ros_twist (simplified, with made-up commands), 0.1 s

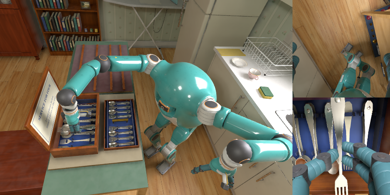R 644 -132 116, -1 0 -100, 49 87 -1, 2, tips 0 -12 145, 12 8 146, -12 6 146. L 319 441 185, -1 0 -100, 57 -82 -1, 126, tips 0 75 145, 12 -74 147, -12 -74 147. Base. Camera 747 426 914, -48 -48 -73, -77 63 10

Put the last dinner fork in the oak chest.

right_twist: {linear: {x: 0.014, y: 0.018, z: -0.005}, angular: {x: 0.00, y: 0.00, z: 0.00}}
right_gripper: {position: 0.000}
right_thumb: {thumb_x: 0.000, thumb_y: 0.000, thumb_z: 0.000}
right_index: {index_x: 0.000, index_y: 0.000, index_z: 0.000}
right_middle: {middle_x: 0.000, middle_y: 0.000, middle_z: 0.000}
left_twist: {linear: {x: 0.000, y: 0.000, z: 0.000}, angular: {x: 0.00, y: 0.00, z: 0.00}}
left_gripper: {position: 0.126}
left_thumb: {thumb_x: 0.000, thumb_y: 0.000, thumb_z: 0.000}
left_index: {index_x: 0.000, index_y: 0.000, index_z: 0.000}
left_middle: {middle_x: 0.000, middle_y: 0.000, middle_z: 0.000}
cmd_vel: {linear: {x: 0.000, y: 0.000}, angular: {z: 0.00}}
